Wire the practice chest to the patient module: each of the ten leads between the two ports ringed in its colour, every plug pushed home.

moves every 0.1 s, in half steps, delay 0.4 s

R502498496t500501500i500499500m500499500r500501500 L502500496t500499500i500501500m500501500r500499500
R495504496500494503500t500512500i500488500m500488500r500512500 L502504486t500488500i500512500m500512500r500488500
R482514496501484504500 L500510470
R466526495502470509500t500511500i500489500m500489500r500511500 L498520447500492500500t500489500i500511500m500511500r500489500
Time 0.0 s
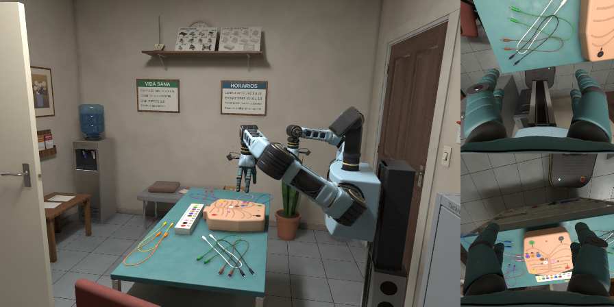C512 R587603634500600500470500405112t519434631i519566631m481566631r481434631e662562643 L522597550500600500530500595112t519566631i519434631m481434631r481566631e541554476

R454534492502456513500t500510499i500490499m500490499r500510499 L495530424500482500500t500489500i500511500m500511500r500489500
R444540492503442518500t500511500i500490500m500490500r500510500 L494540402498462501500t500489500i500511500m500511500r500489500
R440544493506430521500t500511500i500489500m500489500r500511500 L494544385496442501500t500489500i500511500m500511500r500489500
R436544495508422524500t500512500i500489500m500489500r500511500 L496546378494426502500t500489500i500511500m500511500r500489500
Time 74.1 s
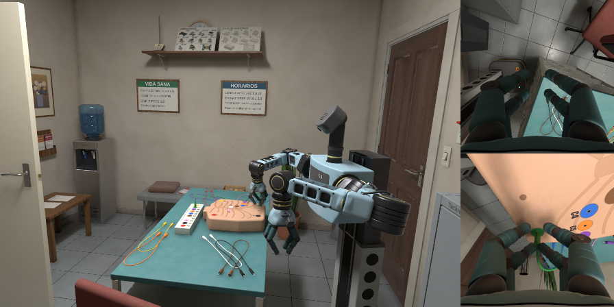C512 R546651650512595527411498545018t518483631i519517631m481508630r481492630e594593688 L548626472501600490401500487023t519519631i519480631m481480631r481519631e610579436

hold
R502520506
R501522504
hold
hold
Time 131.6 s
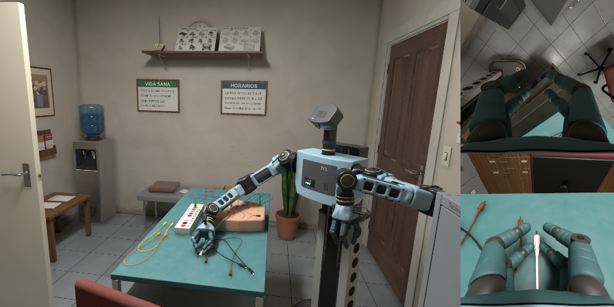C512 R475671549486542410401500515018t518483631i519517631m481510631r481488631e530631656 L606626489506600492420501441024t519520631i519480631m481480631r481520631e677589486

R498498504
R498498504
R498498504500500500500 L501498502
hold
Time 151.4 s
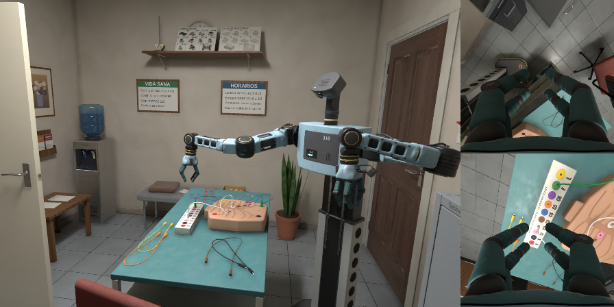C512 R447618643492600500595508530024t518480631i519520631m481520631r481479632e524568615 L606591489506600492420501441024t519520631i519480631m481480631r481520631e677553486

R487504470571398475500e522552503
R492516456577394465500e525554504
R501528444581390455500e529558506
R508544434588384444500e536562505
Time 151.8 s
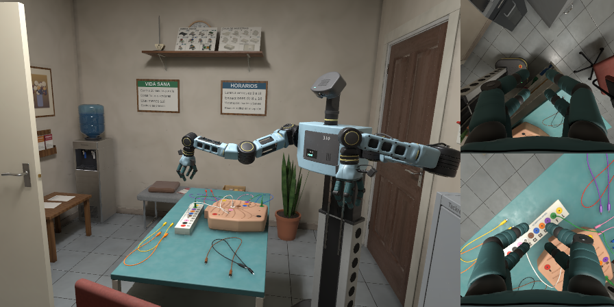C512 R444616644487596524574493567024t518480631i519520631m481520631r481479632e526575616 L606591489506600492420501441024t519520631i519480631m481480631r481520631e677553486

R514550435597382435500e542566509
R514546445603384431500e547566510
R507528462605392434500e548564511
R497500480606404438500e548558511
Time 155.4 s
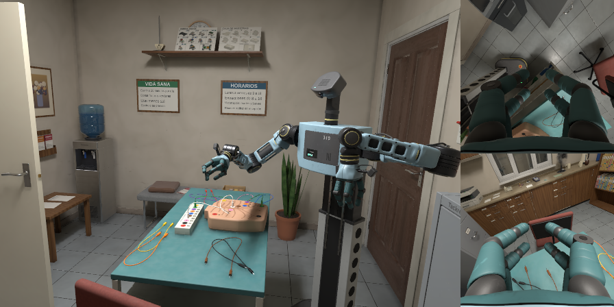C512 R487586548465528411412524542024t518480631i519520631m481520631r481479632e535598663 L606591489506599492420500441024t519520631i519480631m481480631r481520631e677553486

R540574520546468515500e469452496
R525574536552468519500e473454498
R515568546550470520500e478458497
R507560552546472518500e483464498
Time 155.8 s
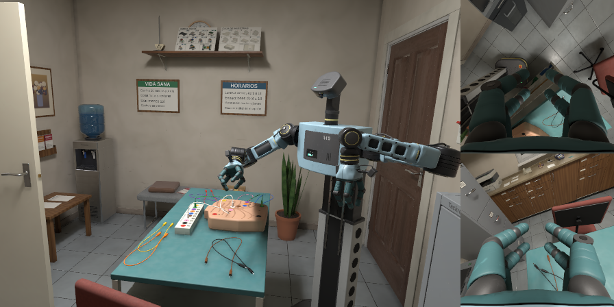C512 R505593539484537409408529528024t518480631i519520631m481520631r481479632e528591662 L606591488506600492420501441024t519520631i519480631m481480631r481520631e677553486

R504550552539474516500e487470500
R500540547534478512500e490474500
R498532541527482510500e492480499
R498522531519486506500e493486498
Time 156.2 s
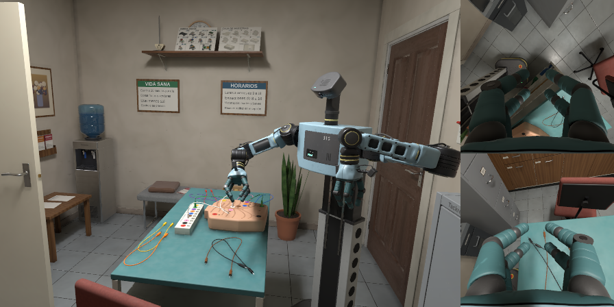C512 R512609544497564424402512514024t518480631i519520631m481520631r481479632e523583661 L606591488506600492420501441024t519520631i519480631m481480631r481520631e677553486

R500512520512492503500
hold
hold
hold
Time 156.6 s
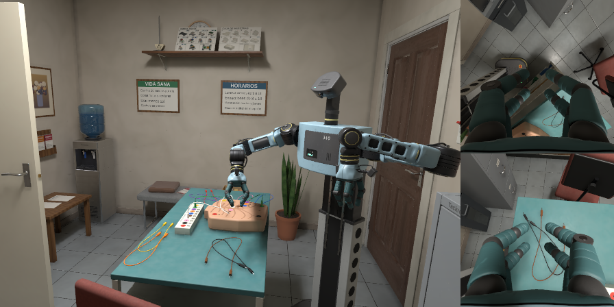C512 R513617552500578438400502503024t518480631i519520631m481520631r481479632e522578662 L606591489506600492420501441024t519520631i519480631m481480631r481520631e677553486

R502500506499508496500r500501500 L502516503
R500504510499518488500 L502536503
R498508517498530477500 L502564503
R497510520497540470500 L502582503
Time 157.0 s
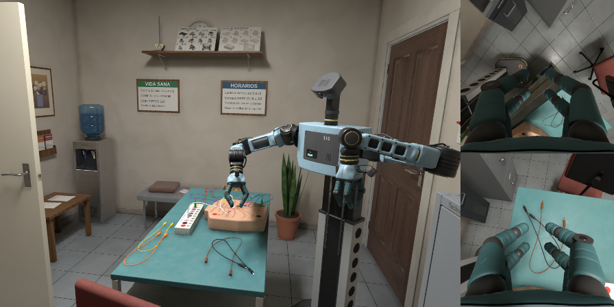C512 R512619555501583444400500498024t518480631i519520631m481520631r481479632e521577662 L606591489506600492420501441024t519520631i519480631m481480631r481520631e677553486

R497512522499550461500 L504600505
R495512524497558455500 L504608505
R495514526497564450500 L504602505
R493514528497566450500 L504590505
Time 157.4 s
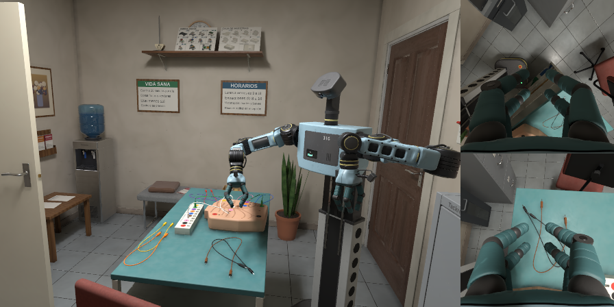C512 R512620556501582443400505504024t518480631i519520631m481520631r481480632e522577663 L606595489506600492420501441024t519520631i519480631m481480631r481520631e678554486

R496516528499566448500 L504570505498498501500
R496516528498566447500 L502554503
R498518527498564447500 L501530502
R499518528498564447500
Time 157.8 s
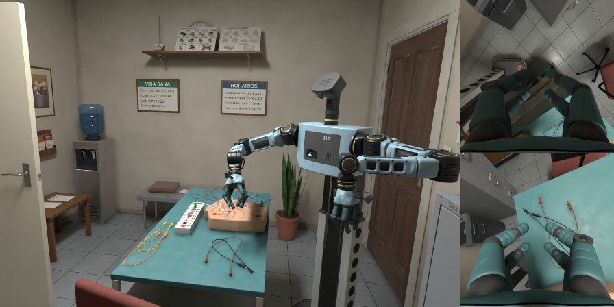C512 R511622560503580441414532539024t518480631i519520631m481520631r481480632e523578668 L607615489507599493420501441024t519520631i519480631m481480631r481520631e679558487

R502518529499564446500
R504518529499564446500
R506518528501562444500
R506518528501562444500
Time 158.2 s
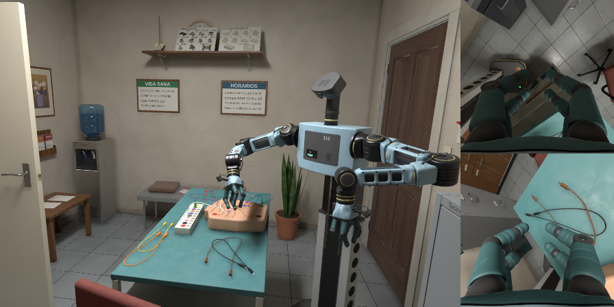C512 R510625564505578438450556567024t518480631i519520631m481520631r481480632e526578673 L607626489507599492420501440024t519520631i519480631m481480631r481520631e679560487

R508518527500562443500
R509520528500562443500
R512518529500560443500
R513518528501560442500
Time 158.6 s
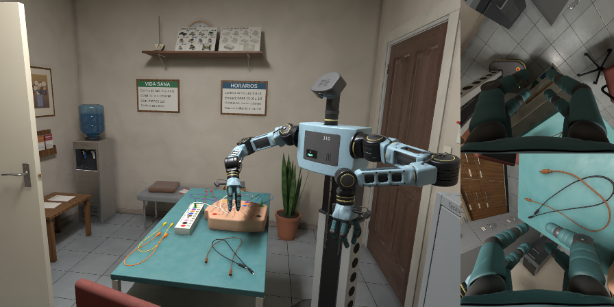C512 R510628569506576436494564576024t518480631i519520631m481520631r481480632e528578678 L607626489506599492420500440024t519520631i519480631m481480631r481520631e679560487

R515516526501560442500
R516516525501558442500
R516516525503556443500
R516516525502550446500
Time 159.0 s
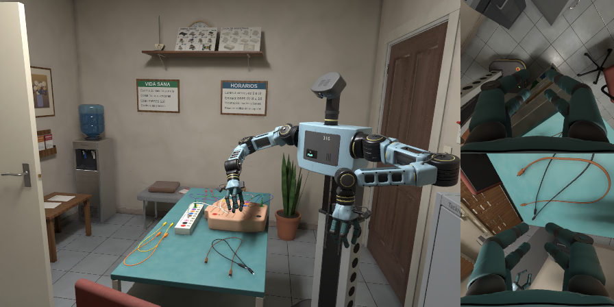C512 R511632573507574433544558569024t518480631i519520631m481520631r481480632e531577683 L607626489506599492420500440024t519520631i519480631m481480631r481520631e679560487

R517514522503544453500
R514512519503538460500
R512508516502530469500
R510506513502522476500
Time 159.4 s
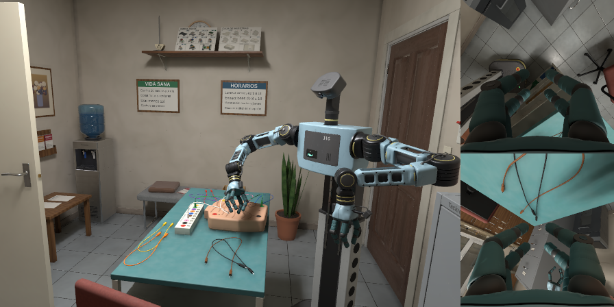C512 R514635578509571431586530541024t518480631i519520631m481520631r481480632e533575687 L607626489506599492420500440024t519520631i519480631m481480631r481520631e679560487

R506502508499512486500
hold
hold
hold
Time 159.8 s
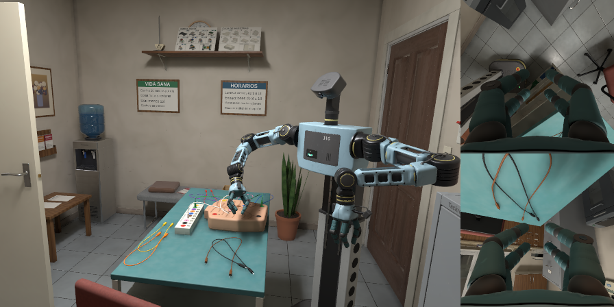C512 R517638582510570429598505518024t518480631i519520631m481520631r481480632e534573689 L607626489506599492420500440024t519520631i519480631m481480631r481520631e679560487

hold
hold
hold
L500500503
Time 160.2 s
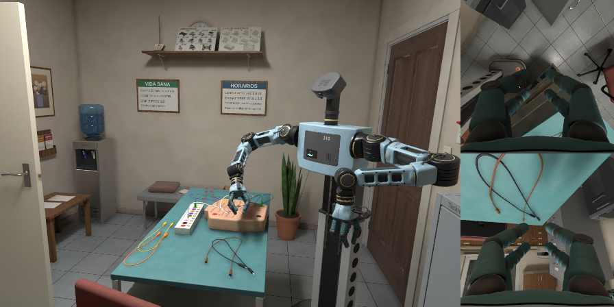C512 R517638583510569428599499513024t518480631i519520631m481520631r481480632e534572690 L607626489506599492420500440024t519520631i519480631m481480631r481520631e679560487

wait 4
B506505506
B517513517
B528523530
R500502487503500500500 B537531539
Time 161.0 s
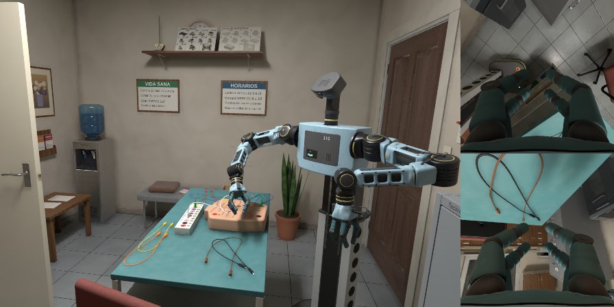C512 R517638583510569428599499513024t518480631i519520631m481520631r481480632e534572690 L606626489506599492420500440024t519520631i519480631m481480631r481520631e678560487

B543537545
B545540548
B543539547
B539534542
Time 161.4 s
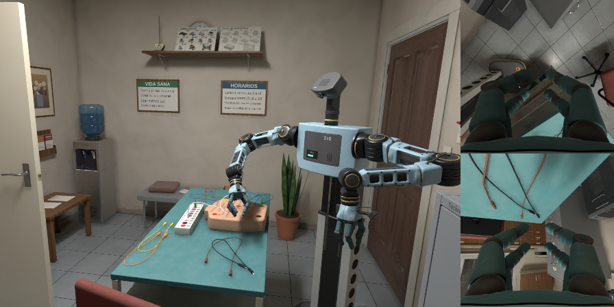C512 R517638571513569428598499517024t518480631i519520631m481520631r481480632e529572677 L610625483507599491423500436024t519520631i519480631m481480631r481520631e682560481

R504496509 B532527534
B522518524
B510508512
hold
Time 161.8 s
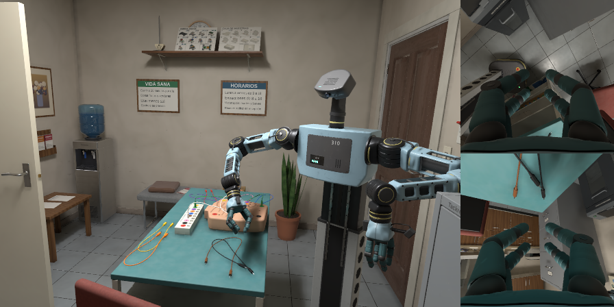C512 R518639529523570432595498531024t518480631i519520631m481520631r481480632e516572638 L623627453508599494432501426024t519520631i519480631m481480631r481520631e694560465

hold
hold
hold
hold
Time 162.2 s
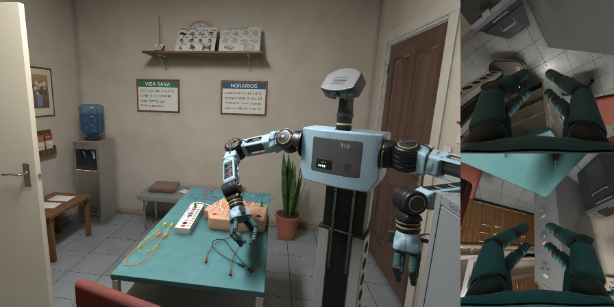C512 R522638507528570434592499538024t518480631i519520631m481520631r481480632e511572617 L632627440508600495438501421024t519520631i519480631m481480631r481520631e702560457

hold
L502498503
hold
hold
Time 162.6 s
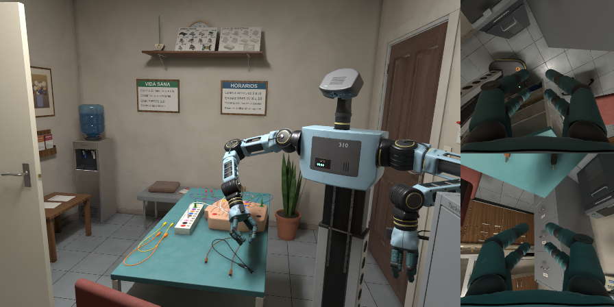C512 R522638510528569434593499538024t518480631i519520631m481520631r481480632e511572617 L632626442508599494438500421024t519520631i519480631m481480631r481520631e702560457

hold
hold
R503500508502508493500
R506498518505516484500
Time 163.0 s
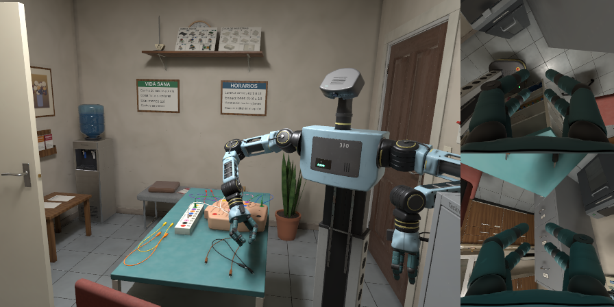C512 R522638509528569434593499538024t518480631i519520631m481520631r481480632e511572617 L632626442508599494438500421024t519520631i519480631m481480631r481520631e702560457

R510498530508526471500
R512498536511536462500
R514502539517544452500
R515504541519552446500
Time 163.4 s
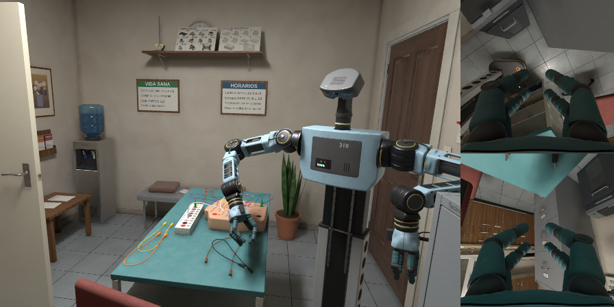C512 R522638509528569434593498537024t518480631i519520631m481520631r481480632e511572617 L632626442508599494438500421024t519520631i519480631m481480631r481520631e702560457

R516506538520554440500
R516508535521556437500
R516512531522556436500
R514514525522554436500
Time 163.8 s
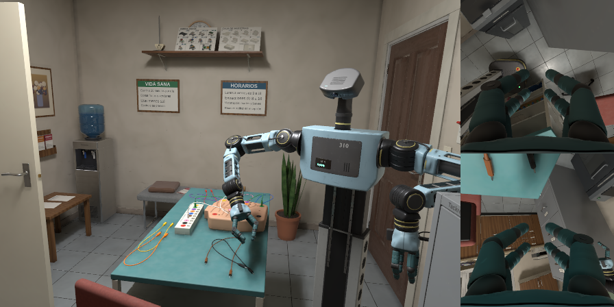C512 R524638515529568433596475516024t518480631i519520631m481520631r481480632e512567621 L632626442508599494438500421024t519520631i519480631m481480631r481520631e702560457

R512516519522554436500
R509516516522554436500
R508516514524554435500
R507516510524552435500
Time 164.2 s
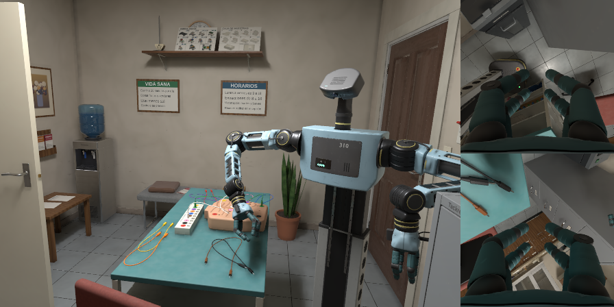C512 R526639520531566431582445485024t518480631i519520631m481520631r481480632e513563624 L632626442508599494438500421024t519520631i519480631m481480631r481520631e702560457

R506518508524550435500
R504520505524550435500
R501520504525550434500
R500522503525550434500
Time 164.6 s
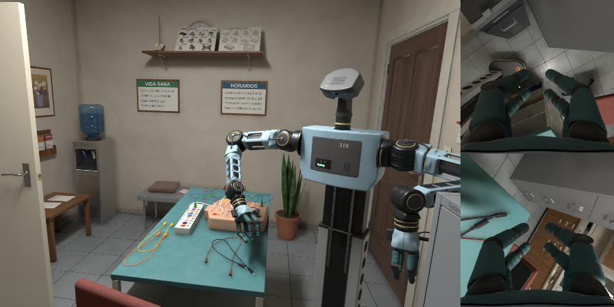C512 R528643524533562429538423450024t518480631i519520631m481520631r481480632e513562624 L632626442508599494438500421024t519520631i519480631m481480631r481520631e702560457

R498524501527550435500
R496526501527548435500
R494526499527548435500
R494530499525546434500
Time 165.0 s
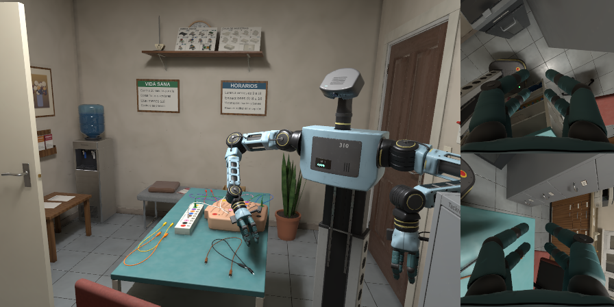C512 R528646524535559428488426434024t518480631i519520631m481520631r481480632e513565624 L632626442508599494438500421024t519520631i519480631m481480631r481520631e702560457

R494532499525544436500
R494534499524540442500
R496532498521534452500
R495532496517526462500
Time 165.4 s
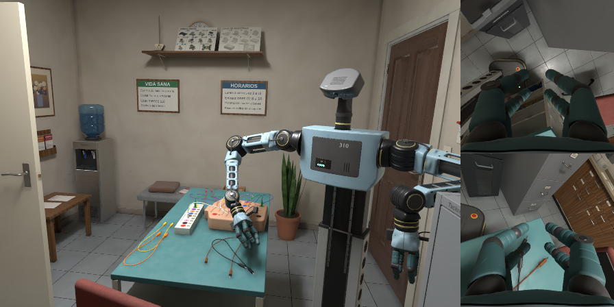C512 R528650524536557426446448433024t518480631i519520631m481520631r481480632e513569622 L632626442508599494438500421024t519520631i519480631m481480631r481520631e702560457

R501534494509516476500
R504534495504508489500
R505524496
hold
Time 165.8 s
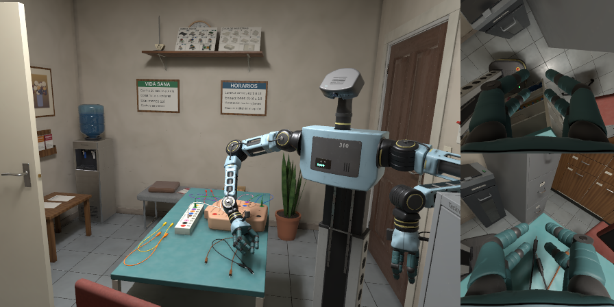C512 R526656524538554425415488448024t518480631i519520631m481520631r481480632e513574620 L632626442508599494438500421024t519520631i519480631m481480631r481520631e702560457

hold
hold
hold
hold
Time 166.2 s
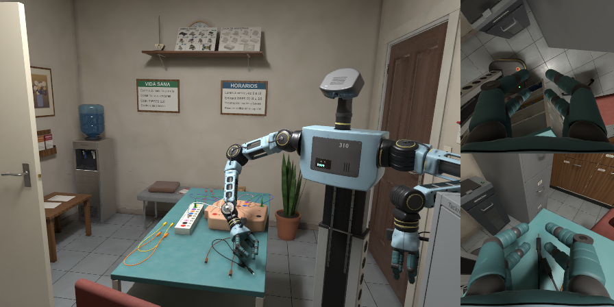C512 R526662523539553424411500455024t518480631i519520631m481520631r481480632e514579618 L632626442508599494438500421024t519520631i519480631m481480631r481520631e702560457

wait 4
R502514496495500496500
R503530490491500494500
R502540489487502492500
R501540492485502494500
R502534496486502495500
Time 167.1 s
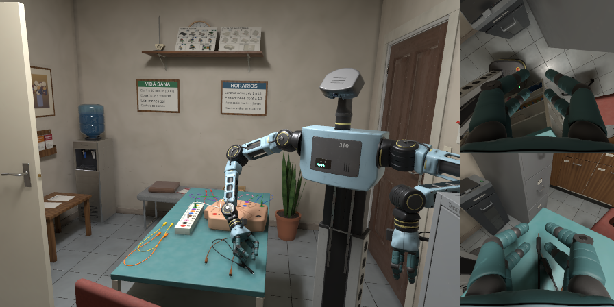C512 R527663522538553424411500455024t518480631i519520631m481520631r481480632e514579618 L632626442508599494438500421024t519520631i519480631m481480631r481520631e702560457

R504526499
R502514499496500498500
R501506502
R501502502500500500500
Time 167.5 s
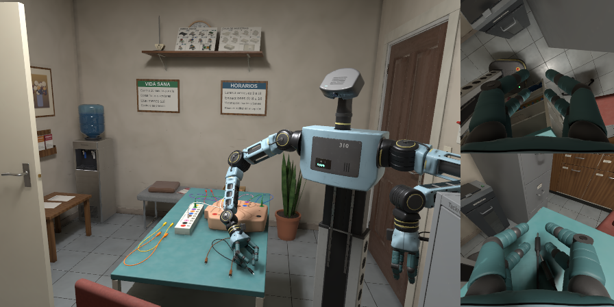C512 R527668521540547421411501455024t518480631i519520631m481520631r481480632e517587615 L632626442508599494438500421024t519520631i519480631m481480631r481520631e702560457

hold
hold
Rt500506500i500495500m500495500r500506500
R501500502
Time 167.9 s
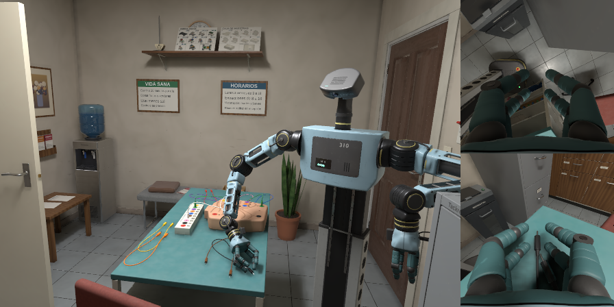C512 R527671520541542419411500455024t518480631i519520631m481520631r481480631e519591614 L632626442508599494438500421024t519520631i519480631m481480631r481520631e702560457

Rt500506500i500495500m500494500
Rt500506500i500494500m500494500r500507499
Rt500506500i500495500m500494500r500507499
Rt500506500i500495500m500494500r500507500
R501500502t500506500i500494500m500494500r500506500
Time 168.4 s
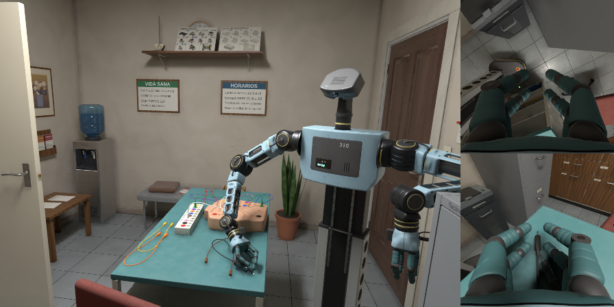C512 R527671520541542419411500455016t518485631i519516631m481517631r481483632e519591614 L632626442508599494438500421024t519520631i519480631m481480631r481520631e702560457

Rt500505500i500495500m500499500r500500499
Ri500494500m500499499r500500499
Rt500490500i500508500m500492497r500507497
Rm500486493r500515493
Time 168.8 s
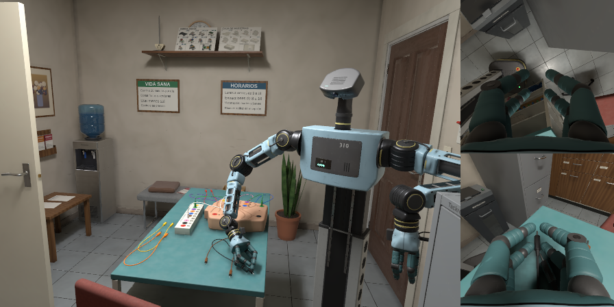C512 R527671520541542419411500455004t518491631i519511631m481513632r481488632e519591614 L632626442508599494438500421024t519520631i519480631m481480631r481520631e702560457

Rm500486494
hold
hold
hold
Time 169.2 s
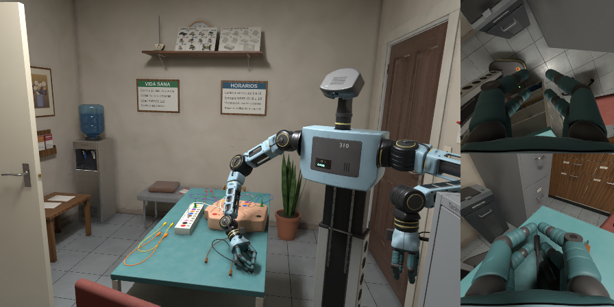C512 R527671520541542419411500455004t518490632i519510632m481512632r481488631e519591614 L632626442508599494438500421024t519520631i519480631m481480631r481520631e702560457

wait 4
R502482503
R504462505499498506500
R505434514496492518500
R510414523492484533500
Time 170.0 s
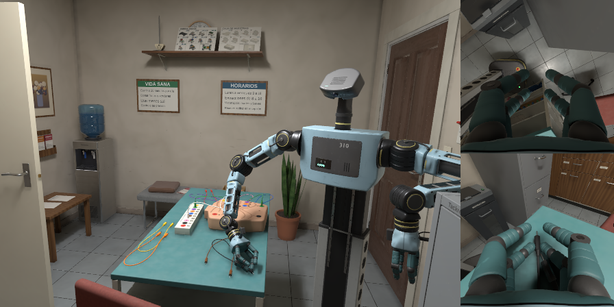C512 R527671520541542419411500455017t518484632i519517631m481512631r481489631e519591614 L632626442508599494438500421024t519520631i519480631m481480631r481520631e702560457

R514396539487474550500
R520388550484466559500
R522388556485460566500
R524394559483456568500
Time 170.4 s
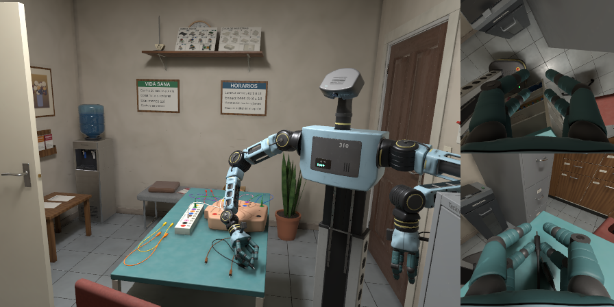C512 R527664521540544420412494453017t518484632i519517631m481512631r481489631e517586617 L632626442508599494438500421024t519520631i519480631m481480631r481520631e702560457

R525406566483454568500
R523420575483452568500
R521434584485450566500
R520448590486448565500
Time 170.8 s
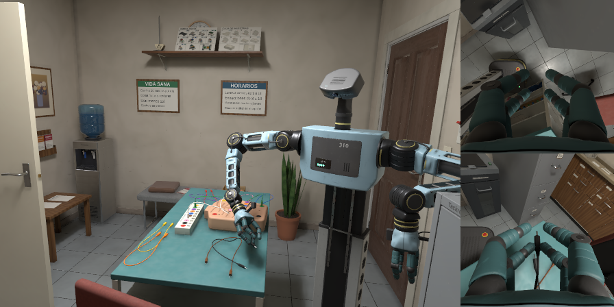C512 R530645530538552424432460439017t518484632i519517631m481512631r481489631e514565625 L632626442508599494438500421024t519520631i519480631m481480631r481520631e702560457

R520462597485446564500
R518474601487444562500e570428533
R517486602487444562500e571442532
R515496604488442561500e569452529
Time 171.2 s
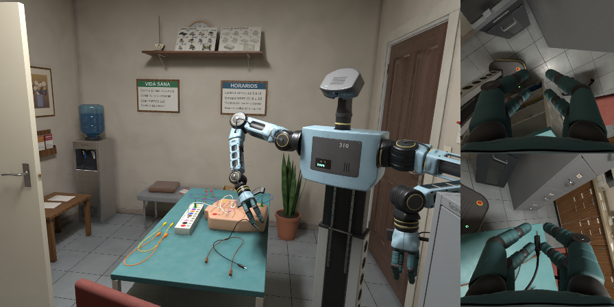C512 R534633541536560428468436430017t518484632i519517631m481512631r481489631e517539628 L632626442508599494438501421024t519520631i519480631m481480631r481520631e702560457

R513504605489440558500e565460524
R512506606490438557500e567466523
R510506607492436556500e568470521
R510506607493436555500
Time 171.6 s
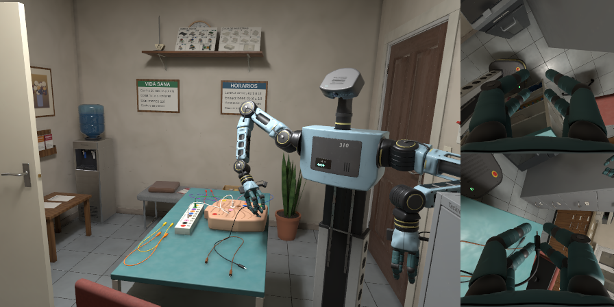C512 R537627561532569435525428435017t518484632i519517631m481512631r481489631e529525633 L632626442508599494438500421024t519520631i519480631m481480631r481520631e702560457

R510506610494434552500
R510504610495434551500
R509504613494432549500e567484510
R509504616496430548500e549480499
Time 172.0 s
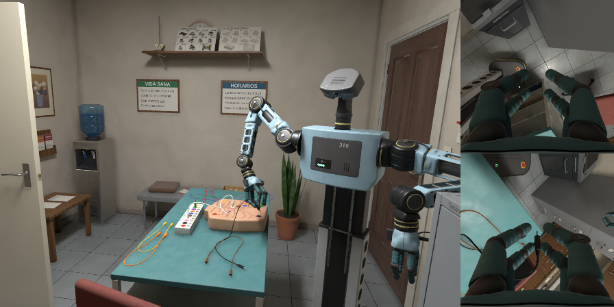C512 R539628580529576442569441457017t518484632i519517631m481512631r481489631e542518638 L632626442508599494438500421024t519520631i519480631m481480631r481520631e702560457

R510508620497430547500e519476486
R508516618498430544500e494480485
R506540598499436538500e470506497
R503564570501444532500e464534515
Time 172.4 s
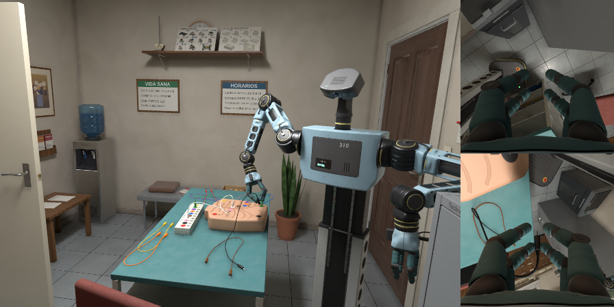C512 R541629599525583450594467493017t518484632i519517631m481512631r481489631e554515641 L632626442508599494438500421024t519520631i519480631m481480631r481520631e702560457

R500578540501458522500e461554524
R500576520501472514500e464558525
R500560507e469548518
R501542502e476534511
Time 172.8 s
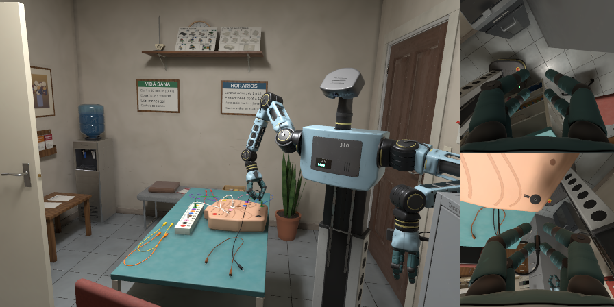C512 R542633618521588458594492532017t518484632i519517631m481512631r481489631e556512639 L632626442508599494438500421024t519520631i519480631m481480631r481520631e702560457

R500522500e486518505
R500510500
hold
hold
